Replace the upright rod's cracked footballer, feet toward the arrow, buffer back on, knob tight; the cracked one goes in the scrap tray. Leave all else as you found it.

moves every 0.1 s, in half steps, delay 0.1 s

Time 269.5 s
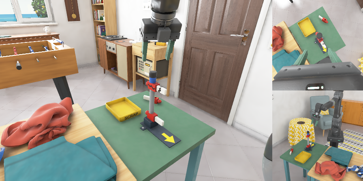C526 R516537389496595532599500513071e545457285

R503520527483584503500
R503520529483590505496
R503520529484592507500
R501520529486592510496
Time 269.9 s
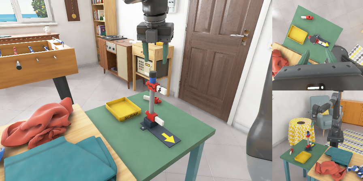C526 R517541395509598518589500454056e538460299

R499522528489590514500
R497522528491590517496
R498524524493588517500
R496528522498578514500
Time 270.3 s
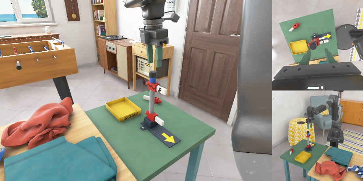C526 R517546402507600503539500408048e534465313

R497538516501548508500
R498546510
R501540504500502502500
R502528500
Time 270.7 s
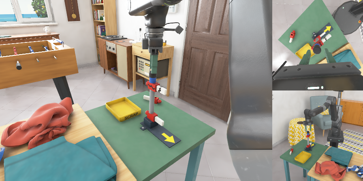C526 R516554406500600500503500400048e533468319

R500514498
R499504496
R501500496
hold
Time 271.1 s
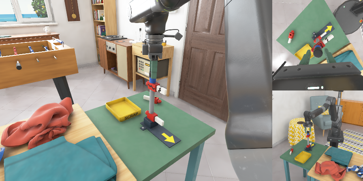C526 R516559407500600500503500400048e533469321

hold
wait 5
R499496496
hold
hold
